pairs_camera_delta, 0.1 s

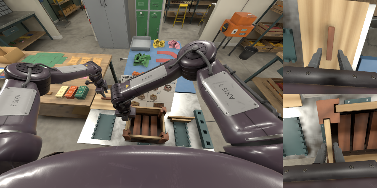R -88 160 618, 0 57 82, 100 6 -4, 18. L -306 0 801, 0 57 82, 8 -82 57, 40. Base. Head 0 55. Camera 764, 0 -57 -82

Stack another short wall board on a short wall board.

R: position x=+0 y=+0 z=+0 rotation rx=+0.1 ry=+0.0 rz=+0.0 grip=+8 | L: position x=+0 y=+0 z=+0 rotation rx=+0.0 ry=-0.1 rz=+0.0 | base forward=+0 left=+0 turn_left=+0.0 | head pan=+0.1 tilt=+0.0
